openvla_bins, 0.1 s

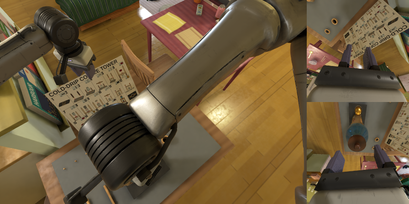R -40 127 333, -1 45 89, -78 -56 27, 80. L -236 -106 525, 0 45 89, -97 -23 11, 33. Base. Head -15 63. Camera 838, 0 -45 -89

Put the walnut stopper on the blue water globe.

138 115 133 128 131 131 254 128 128 128 128 128 128 90 128 128 128 128 128
